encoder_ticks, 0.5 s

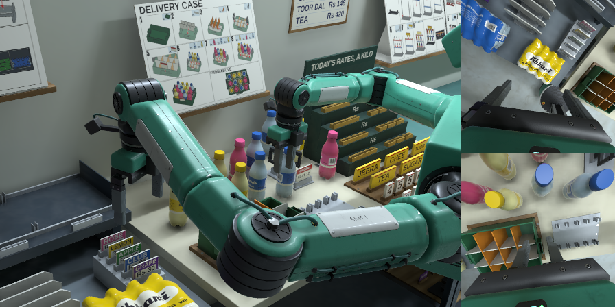R joints 83 40 -79 111 88 -98 91, 531 -150 170, -1 0 -100, -34 -94 0, 36. L joints 104 60 -87 90 -83 105 -149, 601 421 309, 0 0 -100, 0 -100 0, 110. Torso joints 592. Base. Camera 30 1241 901, 39 -81 -43, -89 -46 7
2994,2501,1146,3313,3046,937,3080,36,3232,2731,1059,3069,1108,3245,351,110,592,0,0,2048

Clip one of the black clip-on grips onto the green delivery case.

3014,2621,1164,3224,3061,923,2874,36,3235,2730,1060,3067,1109,3248,351,110,589,0,0,2048
